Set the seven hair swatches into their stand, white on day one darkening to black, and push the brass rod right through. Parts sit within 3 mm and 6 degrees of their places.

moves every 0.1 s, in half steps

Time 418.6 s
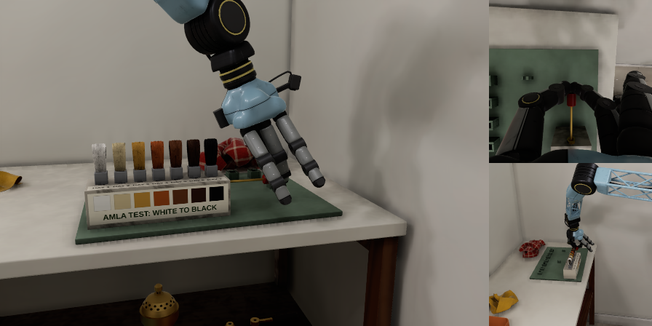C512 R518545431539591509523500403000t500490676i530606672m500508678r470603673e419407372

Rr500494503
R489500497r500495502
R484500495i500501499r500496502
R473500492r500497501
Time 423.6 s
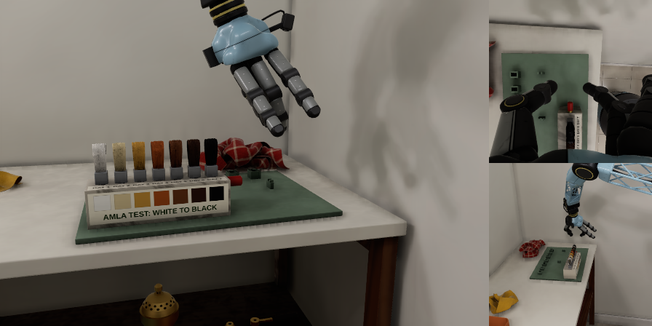C512 R514520430539592509523500403048t500463676i530624657m500534678r470622660e412388366

done
